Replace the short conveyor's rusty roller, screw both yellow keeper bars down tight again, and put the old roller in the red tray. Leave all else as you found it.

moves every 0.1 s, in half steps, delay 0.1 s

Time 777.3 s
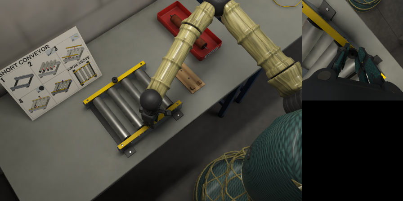C565 R497816365500600500442500419025e564726460

R500502500500602500500
R500502500498602499500
R500502500498602499500
R500502500498602499500e499492497
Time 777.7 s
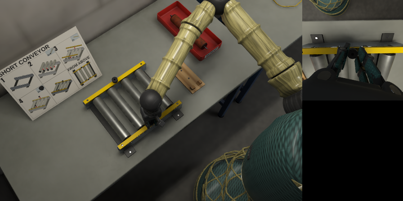C565 R497816365500600500401500483025e564723459

R500502500500602500500
R500502500500602500500
R500502500498602499500e499492497
R500502500498602499500
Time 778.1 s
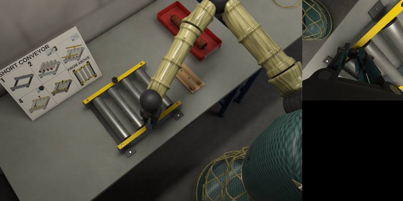C565 R497816365500600500417500556025e564720458

R500502500498602499500
R500502500500602500500e501488496
R500502500500602500500
R500502500498600499500
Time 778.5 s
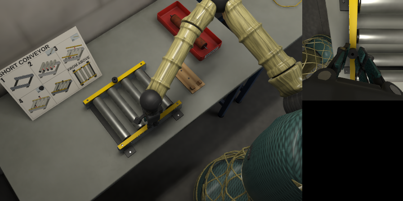C565 R497816365500600500480500598025e564717457

R500502500498602499500e499486494
R500502500498602499500
R500500500498602499500
R500500500500602500500e498484492
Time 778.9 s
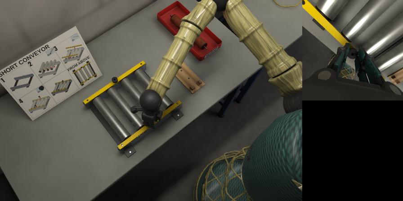C565 R497816365500600500555500584025e563713455

R501500498500602500500
R500500500498602499500
R501500498500602500500e500482493
R501500498500602500500
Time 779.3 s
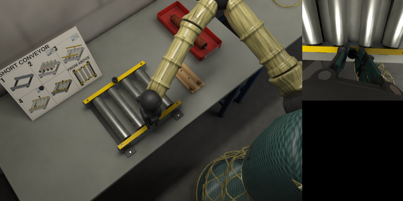C565 R497816365500600500598500521025e563709453

R500500500500598500500
R501500498500568500500
hold
hold
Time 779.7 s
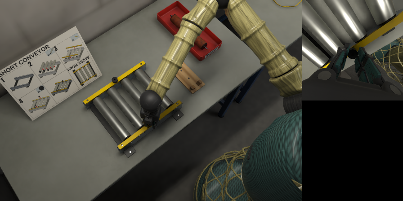C565 R497816365500600500596500473025e563706451

R500500500500500500500
R500500500500498500513
R500500500500466500500
R500500500500424500500e503522514
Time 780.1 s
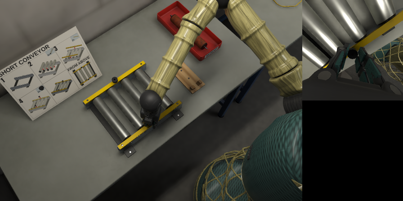C565 R497816365500600500599500483039e563707452

R498500499500402500500
R501500498500398500500
R501500498502396501500
R499500497502398501500e501526513
